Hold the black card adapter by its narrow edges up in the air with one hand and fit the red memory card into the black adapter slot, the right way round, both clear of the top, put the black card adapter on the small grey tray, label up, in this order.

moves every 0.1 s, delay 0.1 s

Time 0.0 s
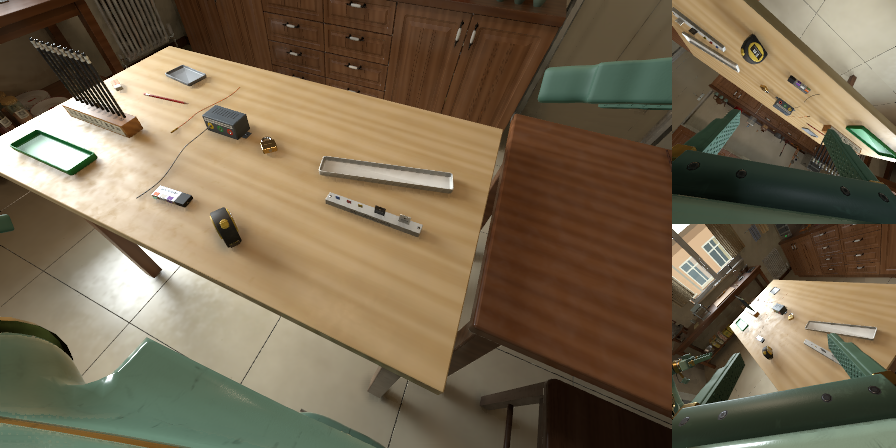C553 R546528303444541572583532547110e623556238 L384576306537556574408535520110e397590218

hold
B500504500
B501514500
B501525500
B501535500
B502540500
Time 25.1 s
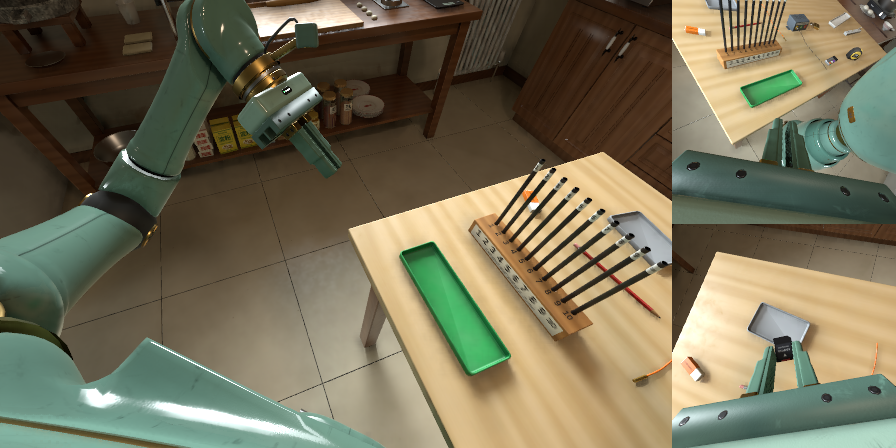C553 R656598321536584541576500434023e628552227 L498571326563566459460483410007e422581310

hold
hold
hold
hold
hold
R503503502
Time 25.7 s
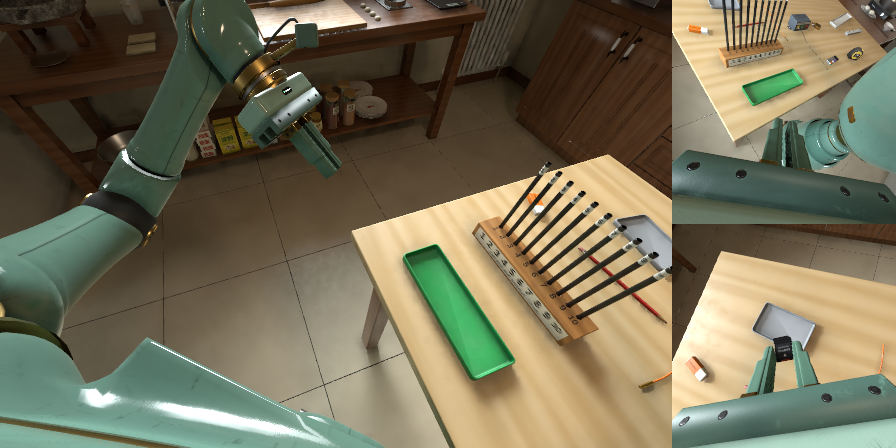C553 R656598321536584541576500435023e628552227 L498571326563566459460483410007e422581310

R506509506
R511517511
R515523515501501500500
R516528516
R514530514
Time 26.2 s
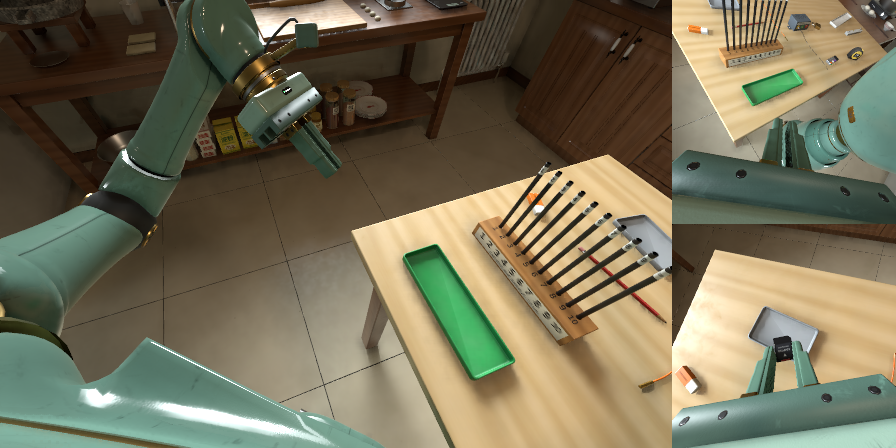C553 R661605326536584541575500434023e625555233 L498571326563566459460483410007e422581311

R510529509
R506526505
R504519503501500499500
R502511502
R501505500
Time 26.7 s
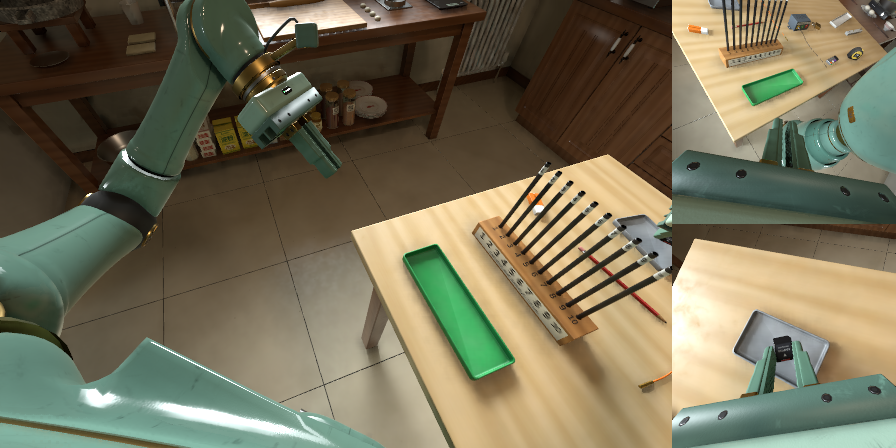C553 R666619331536584541575500434023e618561242 L498571326563566459460483410007e422581311

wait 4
R499499500
hold
hold
hold
R500501500
R500504500
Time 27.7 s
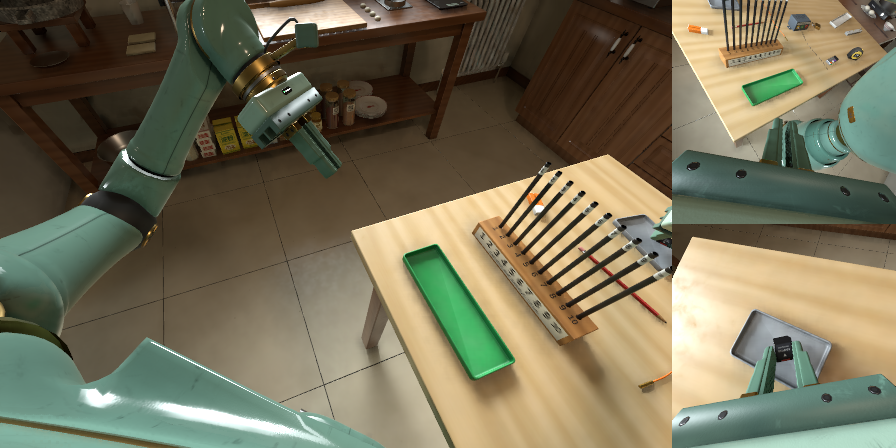C553 R666621331537583542575500434023e618561243 L498571326563566459460483410007e422581311

R500505500
R500505500
R500504499
R500504499
R500504500
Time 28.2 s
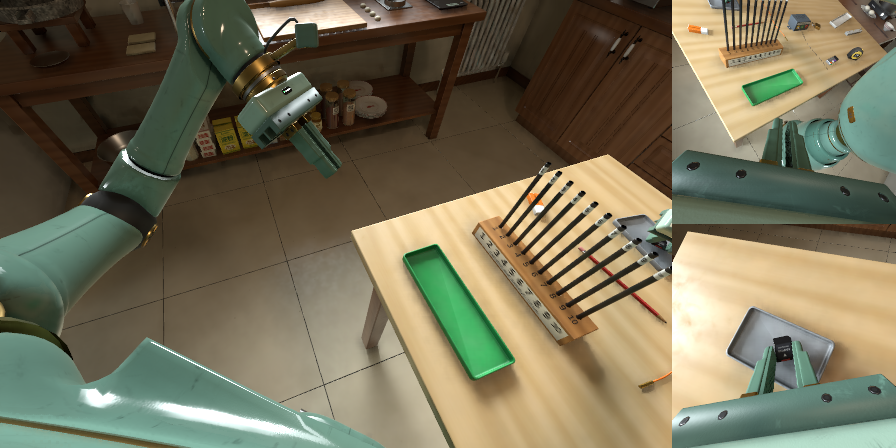C553 R666624331536583542575500434023e617562244 L498571326563566459460483410007e422581310

R499503500
R499503500
R500503499
R500499499
hold
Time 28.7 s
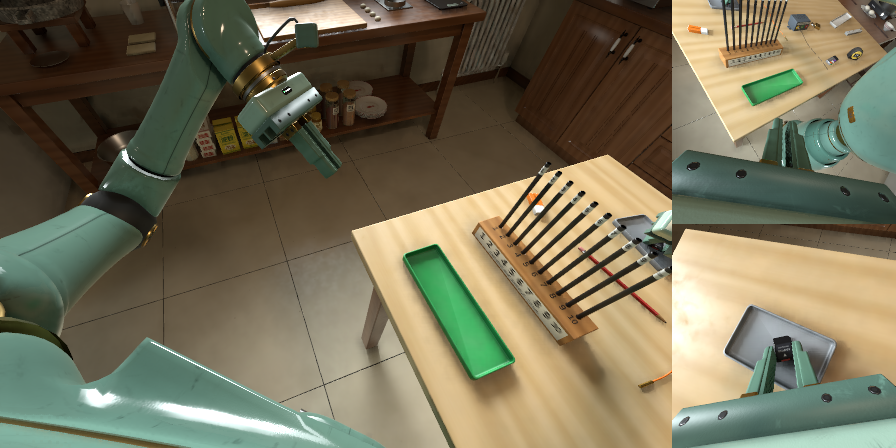C553 R666626331537583542575500434023e616563245 L498571326563566459460483410007e422581311

R500499500
hold
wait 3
R500498500500500500510
R500498500500500500508
hold
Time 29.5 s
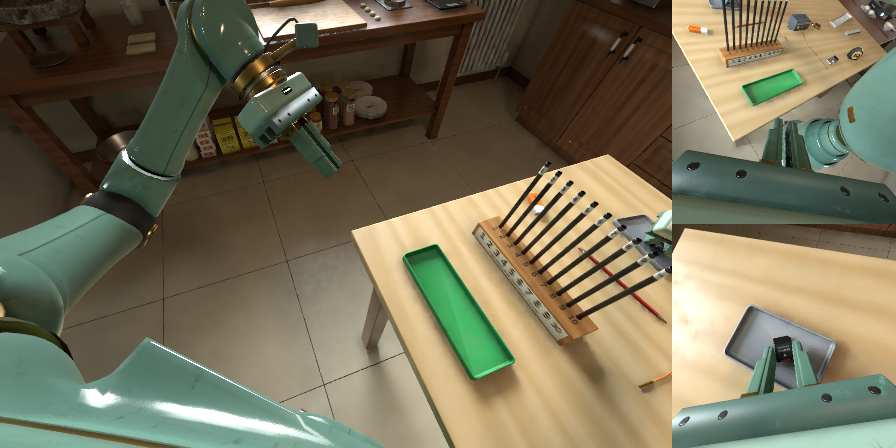C553 R666625331536583541575500434024e616563245 L498571326563566459460483410007e422581311

hold
hold
R499497499
R499492499
R499483498
R498474497
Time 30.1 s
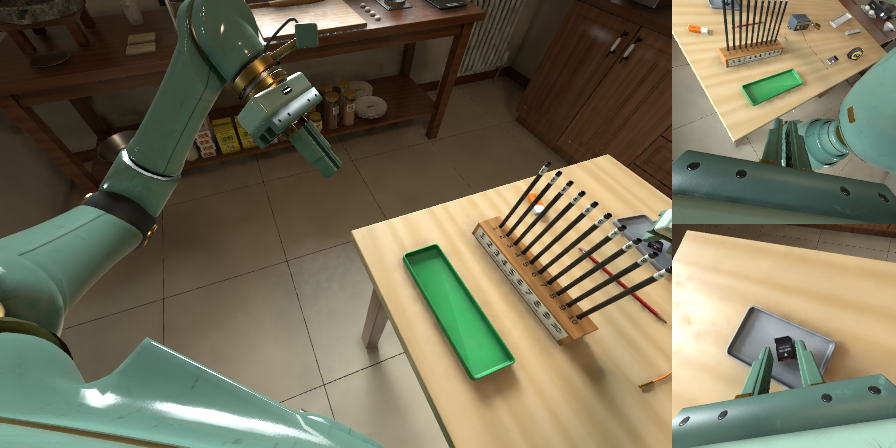C553 R666624331536583541575500434031e617562244 L498571326563566459460483410007e422581310

R495464493
R492457490
R491457490
R492460491
R494471493
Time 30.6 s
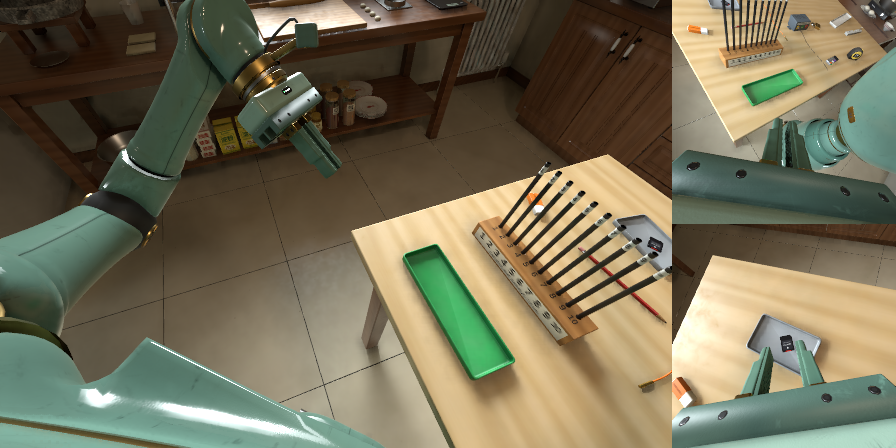C553 R663607328537583542575500434031e624556235 L498571326563566459460483410007e422581311

R496481496
R498492498
R499497499
hold
hold
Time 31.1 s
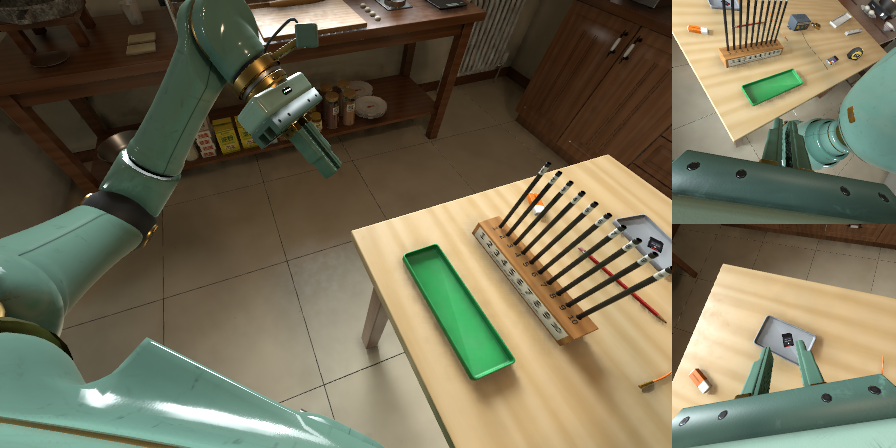C553 R661595326537583542575500434031e626553232 L498571326563566459460483410007e422581310

hold
hold
hold
hold
hold
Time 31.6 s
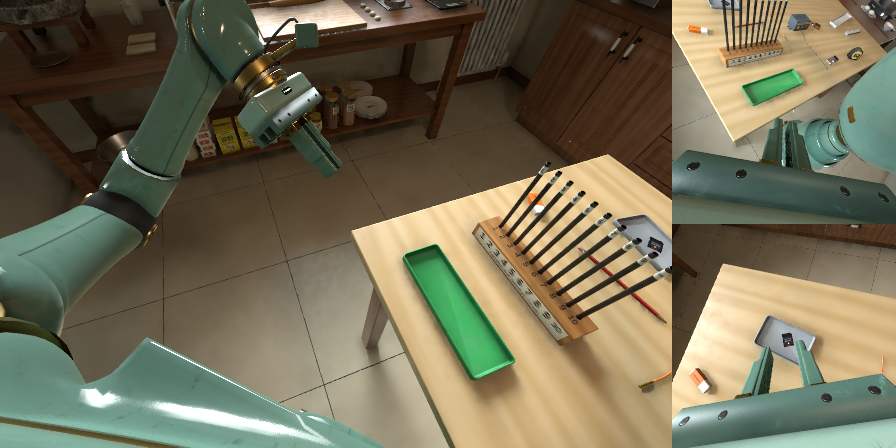C553 R661595326536583542575500434031e626552232 L498571326563566459460483410007e422581311

hold
hold
hold
hold
hold
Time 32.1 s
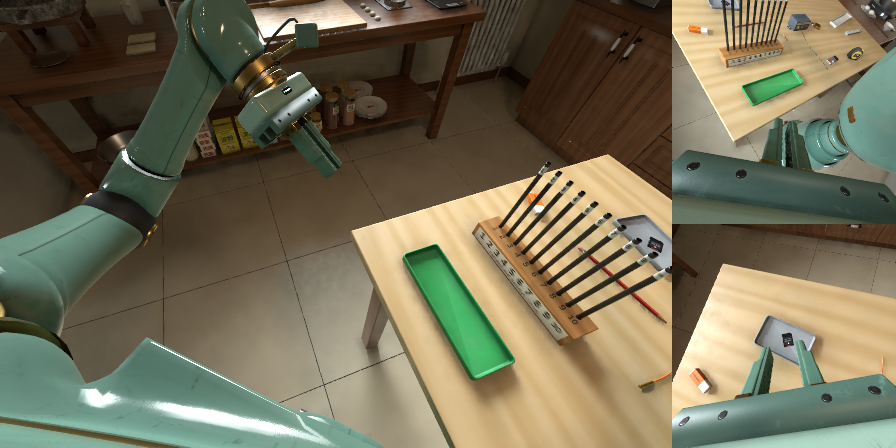C553 R661595326536583542575500434031e626552232 L498571326563566459460483410007e422581311

done
